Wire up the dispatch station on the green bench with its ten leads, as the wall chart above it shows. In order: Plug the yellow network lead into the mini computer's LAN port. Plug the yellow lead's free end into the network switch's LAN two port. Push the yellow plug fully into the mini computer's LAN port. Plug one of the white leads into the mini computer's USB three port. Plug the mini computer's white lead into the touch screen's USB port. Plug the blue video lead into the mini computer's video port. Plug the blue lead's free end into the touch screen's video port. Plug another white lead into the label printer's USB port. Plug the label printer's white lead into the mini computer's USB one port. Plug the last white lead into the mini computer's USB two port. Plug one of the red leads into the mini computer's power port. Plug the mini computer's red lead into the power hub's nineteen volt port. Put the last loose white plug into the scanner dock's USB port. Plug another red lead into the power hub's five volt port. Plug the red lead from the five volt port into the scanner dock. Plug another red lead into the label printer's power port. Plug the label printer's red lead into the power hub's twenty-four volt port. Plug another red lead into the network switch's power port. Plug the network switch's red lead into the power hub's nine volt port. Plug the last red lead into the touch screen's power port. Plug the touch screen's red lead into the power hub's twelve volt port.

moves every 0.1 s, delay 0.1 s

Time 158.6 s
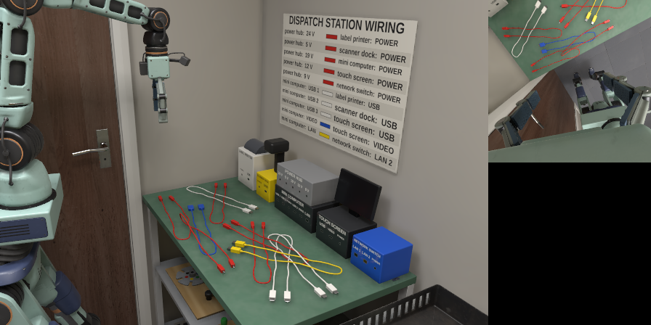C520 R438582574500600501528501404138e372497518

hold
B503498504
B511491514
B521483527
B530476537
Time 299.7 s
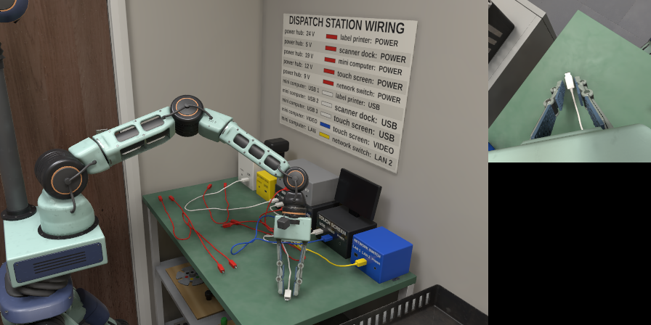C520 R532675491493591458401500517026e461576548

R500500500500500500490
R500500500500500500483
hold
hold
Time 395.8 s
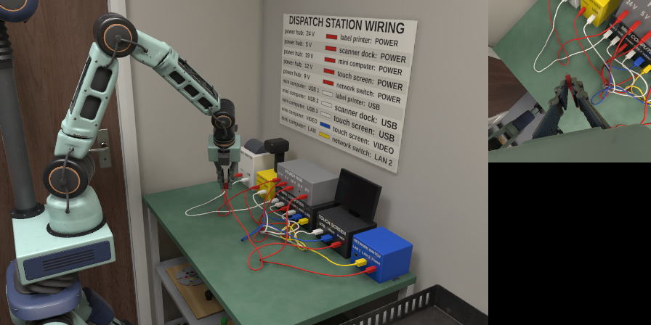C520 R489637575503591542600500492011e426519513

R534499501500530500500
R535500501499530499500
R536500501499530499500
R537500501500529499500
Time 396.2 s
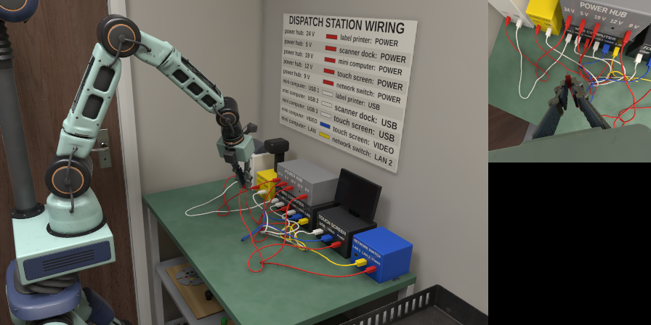C520 R504636575521591536586500449011e427519517

R540501501500528499500
R543504503500526499500
R544507504500523500500
R543513507500517500500
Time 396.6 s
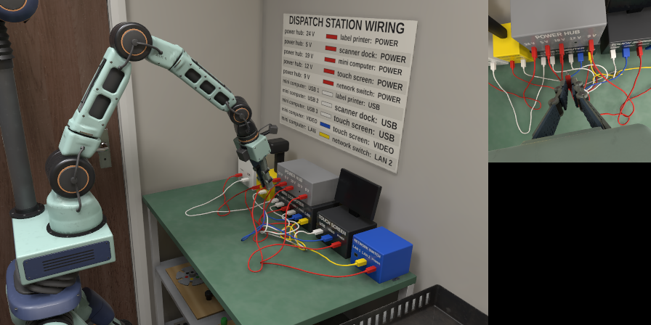C520 R522637576533591525559501419011e431523528

R538517509500509499500
R527516508500504499500
R515512506500501499500
R506506503
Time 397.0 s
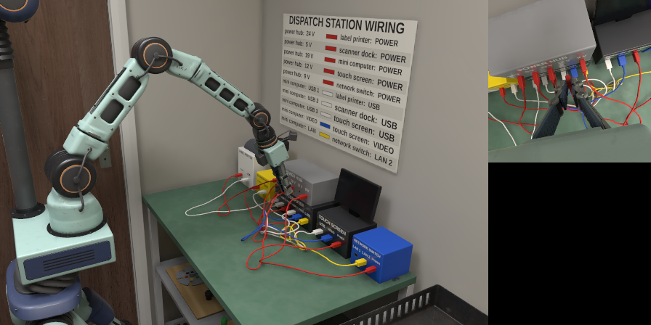C520 R537644580536591520548500412011e441533537

hold
R499501500
hold
hold
R500500500
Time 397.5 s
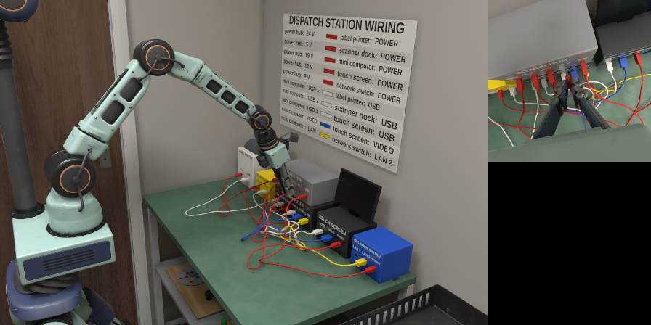C520 R537645580537591520548500412011e443534538

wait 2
R503500502
R506500503
R507500503
R506499503
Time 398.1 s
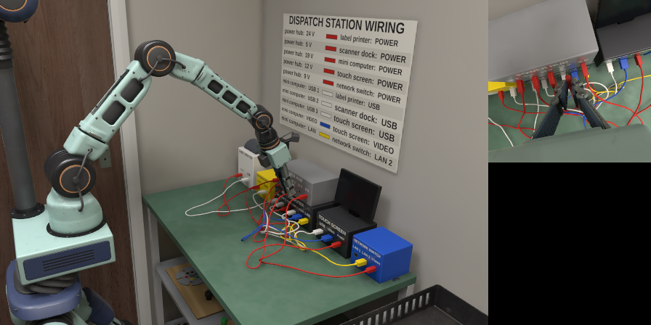C520 R539645581536591520548500412011e444535539

R507499504
R508500505
hold
R504500502
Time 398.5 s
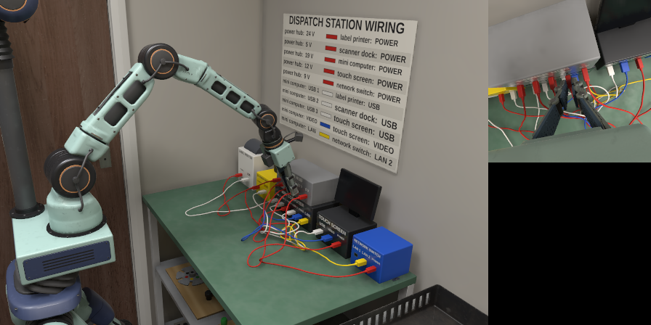C520 R541645582536591520548500412011e445537540

R504500502
hold
hold
R505500503
R507500504
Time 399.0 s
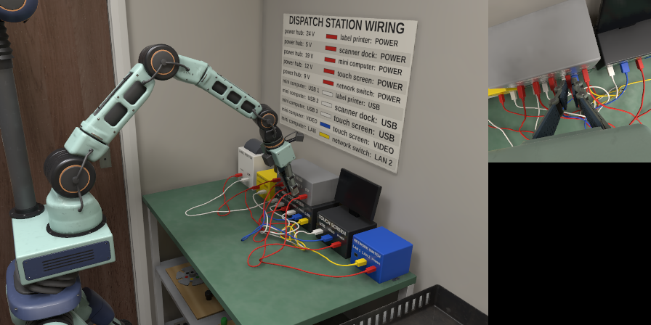C520 R541645582536591520548500412011e446538540

R508500504
R508500504
hold
hold
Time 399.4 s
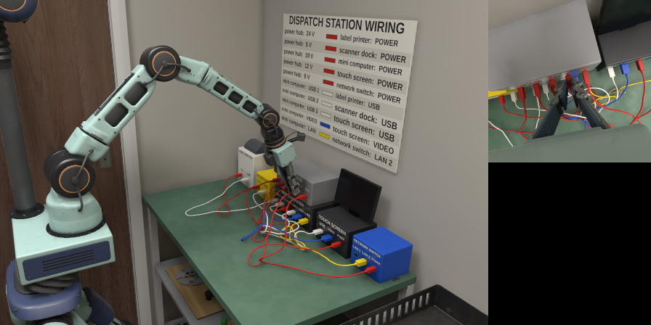C520 R542645583535591520548500412010e447539541

R502500501
R499500499
R498500499
hold
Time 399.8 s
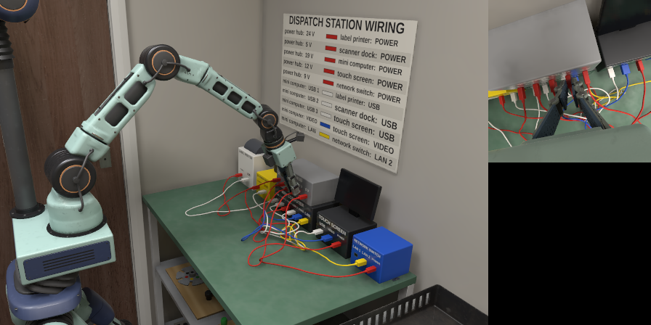C520 R542645583537591520548500412011e446538540

hold
R499500500
R500500500500500500514
R501500500500500500506
hold
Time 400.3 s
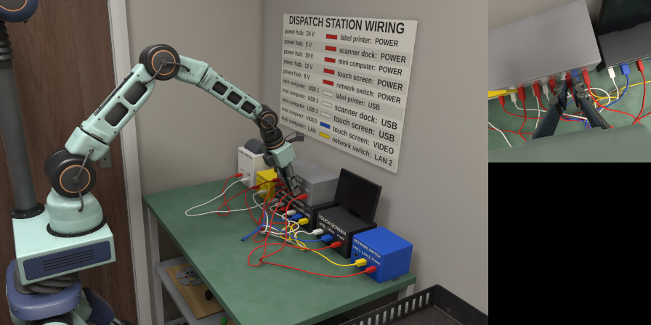C520 R542645583537591520548500412017e446538540

R500500500
hold
hold
R496490498
R491479495499500501500
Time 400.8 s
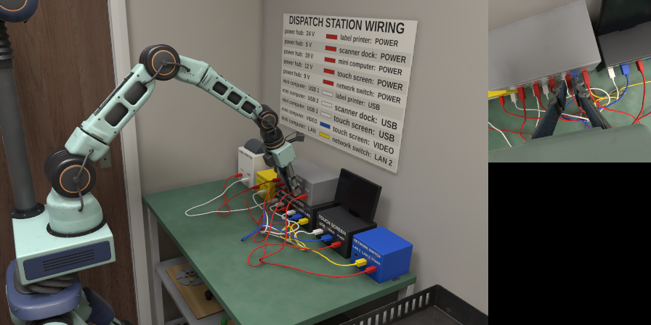C520 R542645583537591520548500412017e446538540

R484466491499500502500
R479459489498500504540
R472455485497500505540
R467458482497500505540
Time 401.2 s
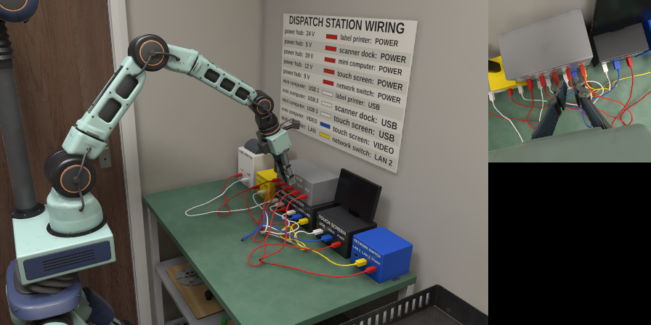C520 R536632579534592519548500412017e438530536

R463464479497500506540
R459470477496501507540
R456475476496501507529
R455477476496500507500
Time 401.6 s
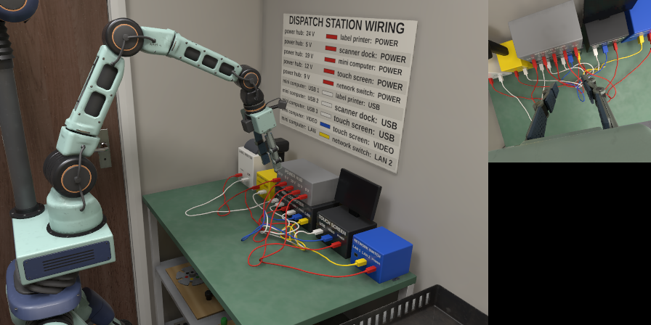C520 R520615571527595515548500412065e424520528

R455478475497500507500
R455480476497500506500
R458482478497500505500
R463484480497500504500
